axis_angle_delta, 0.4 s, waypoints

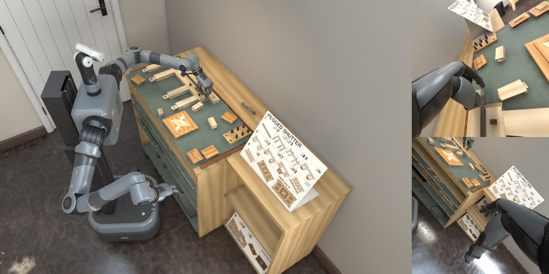R 372 -449 1005, 1 -1 -100, 70 72 0, 96, tips 17 -13 122, 29 106 123, 6 107 125, -18 107 121. L 580 320 923, 2 0 -100, -78 63 -1, 10, tips 17 -28 124, 25 -65 125, 6 -44 75, -13 -40 67. Base. Camera 534 -1190 2294, 2 65 -76, 100 -4 0

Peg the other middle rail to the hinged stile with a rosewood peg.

right position: 0.0 0.0 0.0; rotation: 0.98 0.19 0.06 0.1; thumb: 0.0 0.0 0.0; index: 0.0 0.0 0.0; middle: 0.0 0.0 0.0; ring: 0.0 0.0 0.0
left position: 7.5 -13.1 0.0; rotation: 0.06 0.99 0.09 0.2; gripper: 1.0; thumb: 0.0 0.0 0.0; index: 0.0 0.0 0.0; middle: 0.0 0.0 0.0; ring: 0.0 0.0 -0.1
base: 0.0 0.0 0.0
